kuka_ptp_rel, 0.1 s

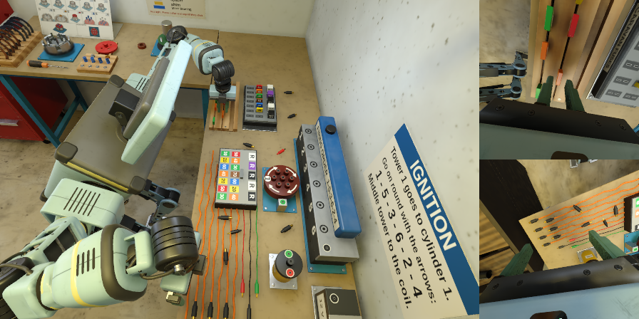R joints 21 132 40 91 133 -105 27, 440 -373 268, 0 0 -100, 0 100 0, 110. L joints 28 105 24 130 111 -92 -37, 366 376 63, 1 0 -100, 99 14 1, 24. Torso joints 270. Base. Camera 543 -495 912, -5 58 -81, 98 17 6

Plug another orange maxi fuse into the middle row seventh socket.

L: PTP_REL {A1 -0.37, A2 -0.47, A3 -0.54, A4 0.36, A5 -0.94, A6 0.44, A7 0.12}
